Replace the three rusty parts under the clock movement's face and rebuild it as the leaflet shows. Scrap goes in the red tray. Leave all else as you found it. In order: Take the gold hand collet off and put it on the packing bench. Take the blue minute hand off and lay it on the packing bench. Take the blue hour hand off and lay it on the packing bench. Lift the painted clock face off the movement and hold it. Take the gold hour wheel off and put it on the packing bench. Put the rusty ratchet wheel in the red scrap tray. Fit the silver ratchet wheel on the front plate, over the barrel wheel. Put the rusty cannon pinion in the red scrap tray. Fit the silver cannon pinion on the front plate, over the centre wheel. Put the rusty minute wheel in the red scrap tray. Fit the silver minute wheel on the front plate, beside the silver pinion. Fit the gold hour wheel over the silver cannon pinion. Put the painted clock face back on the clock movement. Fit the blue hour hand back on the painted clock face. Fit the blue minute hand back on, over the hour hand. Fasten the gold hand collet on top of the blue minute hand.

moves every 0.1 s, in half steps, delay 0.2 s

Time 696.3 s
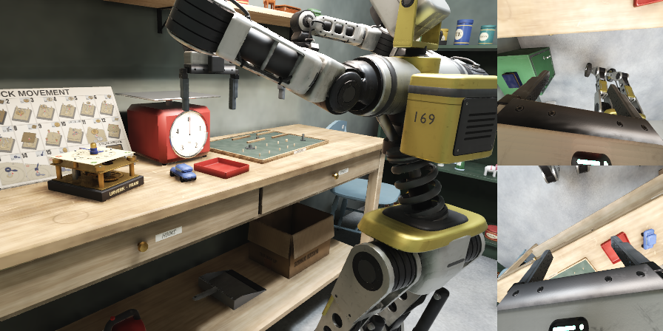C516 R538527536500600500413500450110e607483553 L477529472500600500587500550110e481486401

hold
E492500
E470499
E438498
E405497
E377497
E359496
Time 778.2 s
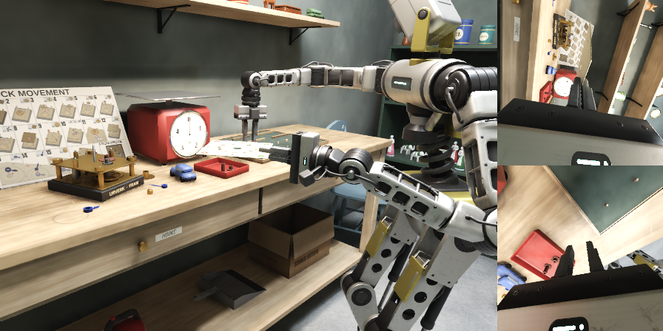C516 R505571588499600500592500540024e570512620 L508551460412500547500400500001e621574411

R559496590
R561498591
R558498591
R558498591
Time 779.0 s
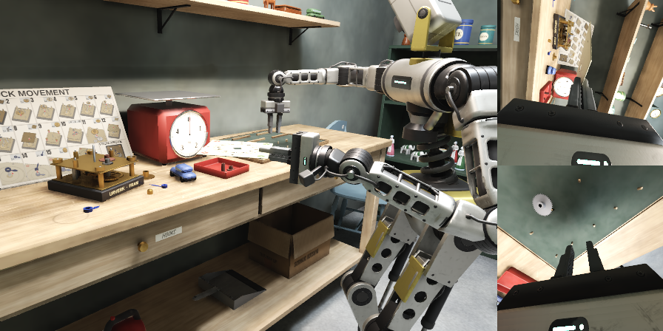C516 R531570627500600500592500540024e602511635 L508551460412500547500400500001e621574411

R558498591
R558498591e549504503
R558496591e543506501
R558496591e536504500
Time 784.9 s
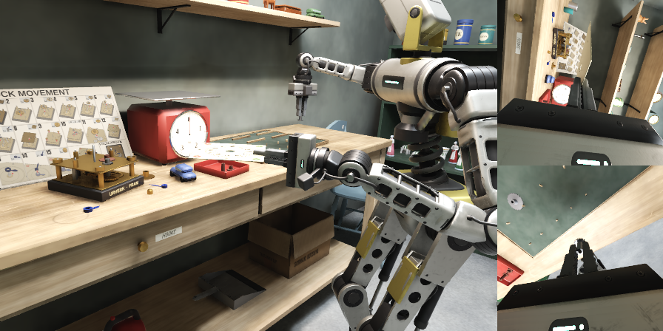C516 R545553625500600500587500549011e616513631 L503551447408500538500400500001e619574409

L499500499 B554503570
R499500498 B558504575
B560504577
B560505577
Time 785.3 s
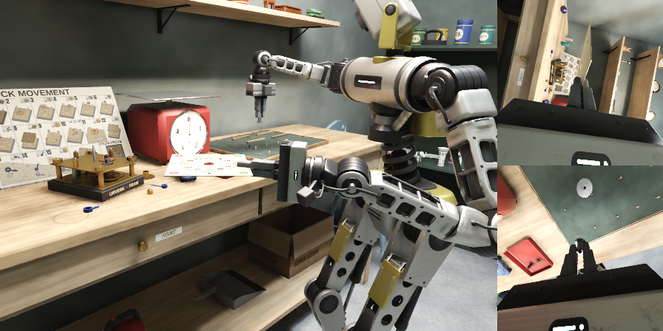C516 R500553602500600500575500566011e567513622 L494551419402500518500400500001e617574406

B559504576
L502496499 B557504573
B553504568
B547503561
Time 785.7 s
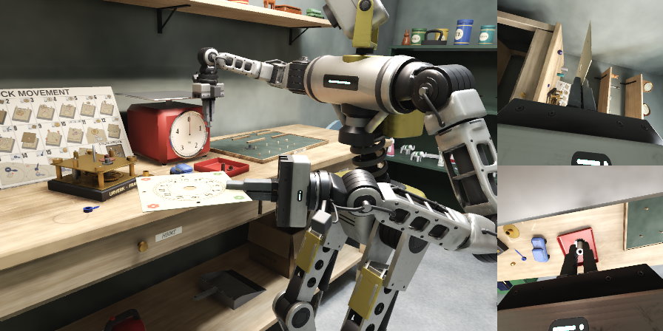C516 R456553566500600500558500581011e517513601 L492551386400500495500400500001e615573401

R504498501 B540502553
B533501543
B525501532
L498498502 B515500520
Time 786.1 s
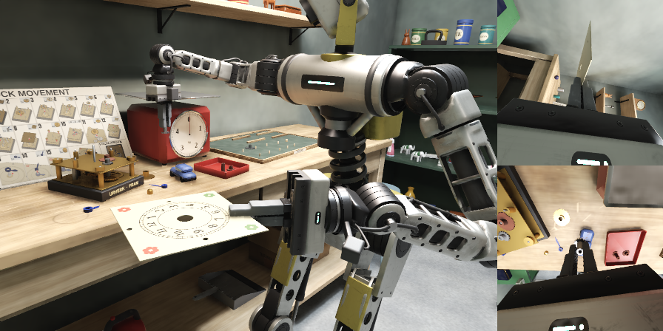C516 R430553534500600500544500590011e485513579 L496551363402500479500400500001e614573398

R503500504 B506500508
R503500506
L501496504
hold
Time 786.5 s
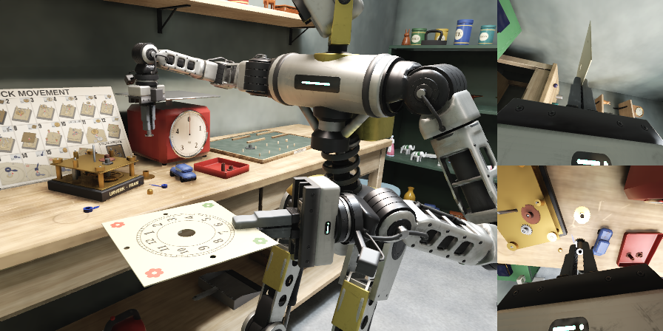C516 R426553527500600500541500591011e479513574 L497551358403500476500400500001e614574397

hold
R477492482
R451484462
R430480445
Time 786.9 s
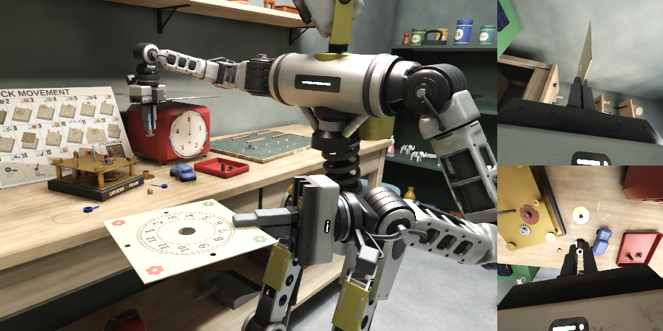C516 R424552526500600500541500591011e477512573 L497551359403500476500400500001e613574397

R420476439
R418474435
R420476435
R425490440
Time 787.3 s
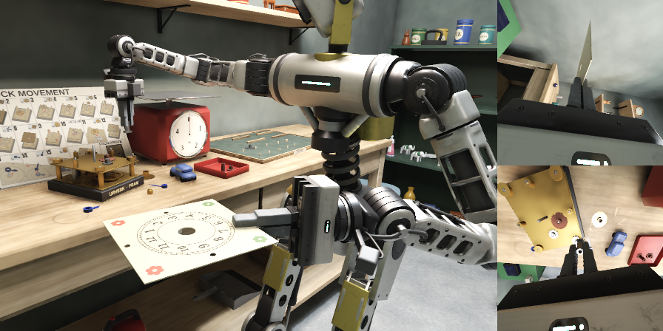C516 R408547513501600500541500591011e459510561 L497551358403500476500400500001e613574397

R432506449
R456524467
R479534485
R493530497
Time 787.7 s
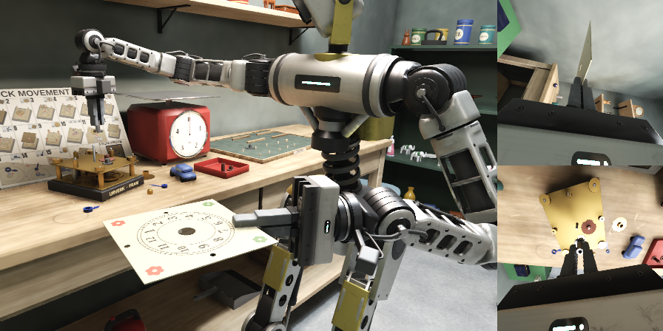C516 R394548502501600500541499591011e447509548 L496551358403500476500400500001e613574397

R498522500
hold
hold
hold
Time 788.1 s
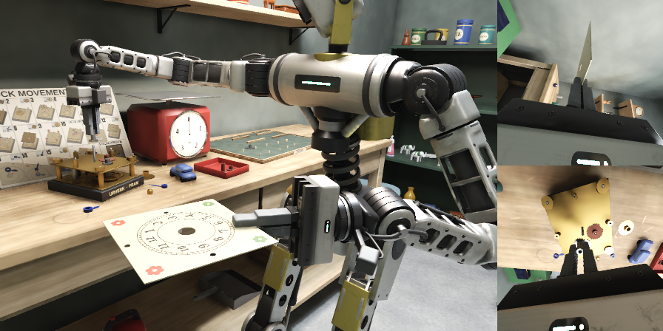C516 R393553502500600500541500591011e447510548 L497551358403500476500400500001e613574397

R500500500
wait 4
R502500502
hold
hold
hold
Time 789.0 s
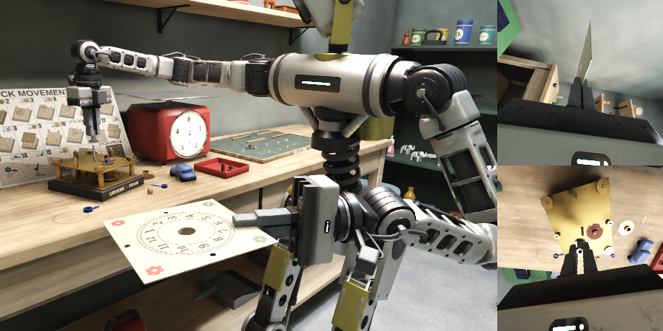C516 R393553502500600500541500591011e448510548 L497551358403500476500400500001e613574397

R494506513
R488512524
R489518520
R495518507
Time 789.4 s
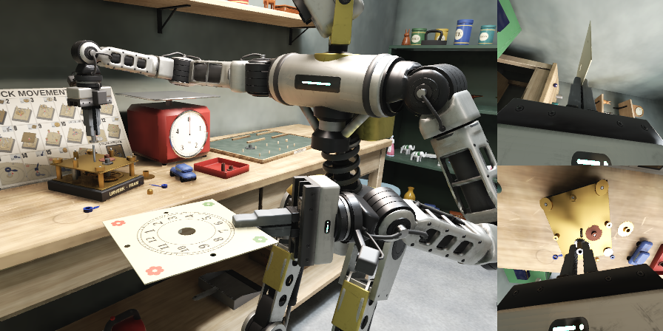C516 R392555505500600500541500591011e448510549 L497551358403500476500400500001e613574397

R500512500
hold
hold
hold
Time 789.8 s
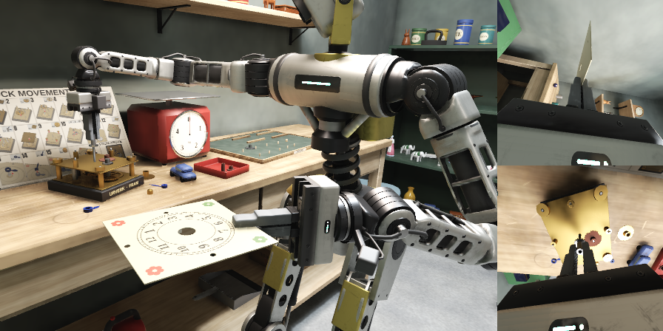C516 R391557505500600500541500591011e448510549 L497551358403500476500400500001e613574397

R500514502
R500530502
R500538502
R502536502
R502536502
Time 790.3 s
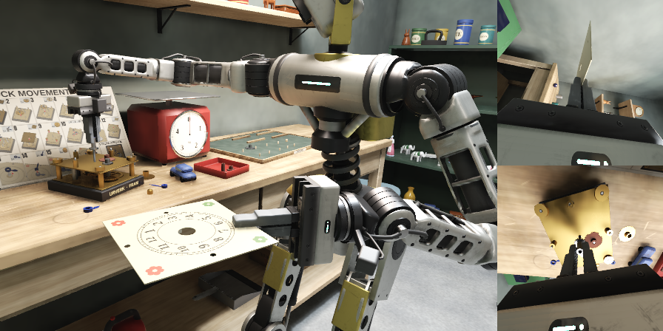C516 R391561505500600500541500591011e449511549 L497551358403500476500400500001e613574397

R500534502
R500520502
R502506502
hold
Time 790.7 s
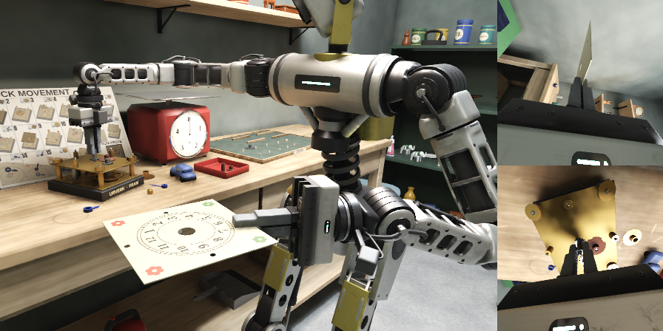C516 R391569505500600500541500591011e449512549 L497551358403500476500400500001e613574397

hold
R500500500
hold
hold
hold
